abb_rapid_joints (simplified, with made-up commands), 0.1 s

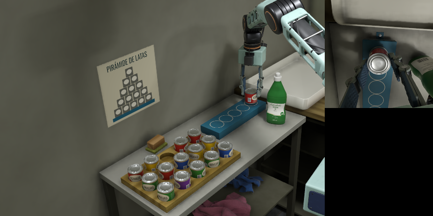R joints 31 63 -22 54 22 66 29, 539 -426 89, 1 0 -100, -98 -19 -1, 49. Torso joints 329. Camera -126 871 795, 59 -66 -47, -78 -62 -9
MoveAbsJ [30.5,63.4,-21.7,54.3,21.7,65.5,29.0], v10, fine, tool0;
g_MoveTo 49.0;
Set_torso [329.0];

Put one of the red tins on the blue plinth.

MoveAbsJ [30.7,63.9,-21.4,54.4,21.9,64.8,28.8], v60, fine, tool0;
g_MoveTo 39.3;
